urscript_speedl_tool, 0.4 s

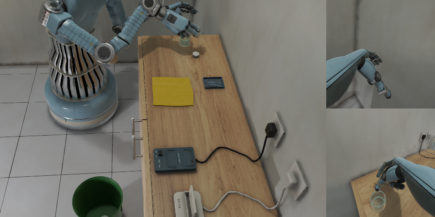R 171 895 1282, 42 76 50, 76 1 -65, 32, tips 16 65 127, 26 113 127, 7 114 128, -9 63 71, -21 60 63. L 194 1029 1597, 69 64 -33, -52 13 -84, 108, tips 16 -23 126, 25 -155 127, 7 -155 127, -11 -156 122, -28 -156 103. Camera 1729, 3 75 66, 100 -4 0

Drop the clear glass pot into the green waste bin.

speedl(in_tool([-0.068, 0.000, 0.079, -0.01, 0.00, 0.02]), a=5) # right
rq_move(181) # right
set_thumb([0.000, 0.000, 0.000]) # right
set_index([0.000, 0.000, 0.000]) # right
set_middle([0.000, 0.000, 0.000]) # right
set_ring([0.000, 0.000, 0.000]) # right
set_little([0.000, 0.000, 0.000]) # right
speedl(in_tool([0.000, -0.001, 0.000, 0.00, 0.00, 0.00]), a=5) # left
rq_move(0) # left
set_thumb([0.000, 0.000, 0.000]) # left
set_index([0.000, 0.000, 0.000]) # left
set_middle([0.000, 0.000, 0.000]) # left
set_ring([0.000, 0.000, 0.000]) # left
set_little([0.000, 0.000, 0.000]) # left
